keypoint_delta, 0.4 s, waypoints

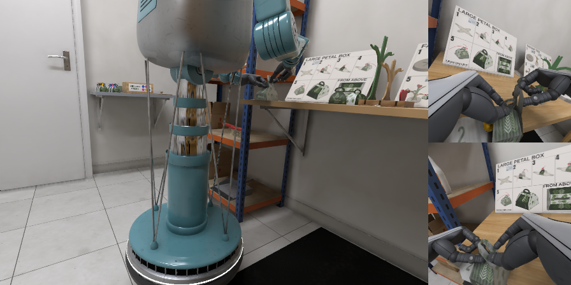R 265 -84 1010, -48 62 63, 80 0 60, 3, tips 15 34 124, 16 59 126, 6 44 75. L 238 -58 1043, 49 41 -77, -86 8 -51, 0, tips 17 -40 124, 17 -53 125, 7 -44 65. Base. Camera 785, 1 21 98, 100 -5 0

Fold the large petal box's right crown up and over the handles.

R494500496509500507502500500t500500500i500500500m500500499 L501501501499500499499500499t500496499i501504499m500500499 B500500500
